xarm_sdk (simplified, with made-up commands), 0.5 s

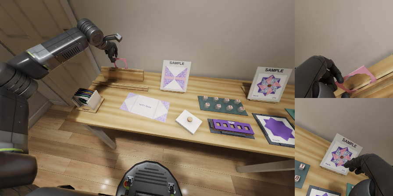R 423 -532 267, 0 0 -100, 95 -30 0, 96, tips 15 -12 123, 21 106 124, 4 106 125, -13 107 122, -28 104 102. L 674 282 175, 10 1 -99, -99 -6 -10, 11, tips 17 -29 106, 18 -66 108, 6 -43 74, -10 -40 66, -21 -39 59. Base. Camera 135 9 491, 63 9 -77, 13 -99 -2
right.set_servo_cartesian([423.1, -531.8, 266.6, 180.0, -0.1, 72.7])
right.set_gripper_position(850)
right.move_thumb(15.0, -12.1, 123.1)
right.move_index(21.1, 105.6, 124.2)
right.move_middle(4.0, 106.3, 125.3)
right.move_ring(-12.5, 106.7, 121.6)
right.move_little(-28.1, 104.4, 102.2)
left.set_servo_cartesian([674.5, 281.5, 175.2, -174.1, 0.0, -86.8])
left.set_gripper_position(94)
left.move_thumb(17.2, -28.8, 106.2)
left.move_index(17.6, -65.7, 107.6)
left.move_middle(6.4, -43.2, 74.1)
left.move_ring(-9.8, -40.0, 65.9)
left.move_little(-21.5, -39.1, 59.4)
base.move(0.0, 0.0, 0.0)

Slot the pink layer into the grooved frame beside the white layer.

right.set_servo_cartesian([422.9, -532.0, 266.4, 180.0, -0.1, 72.7])
right.move_thumb(14.9, -12.0, 123.1)
left.set_servo_cartesian([714.4, 272.8, 168.6, -173.5, 0.0, -86.7])
left.move_thumb(17.1, -28.7, 106.6)
left.move_index(17.2, -66.0, 107.4)
left.move_middle(6.4, -43.2, 73.6)
left.move_ring(-9.9, -40.0, 65.8)
left.move_little(-21.3, -38.9, 59.5)
base.move(-0.1, -0.1, 0.0)
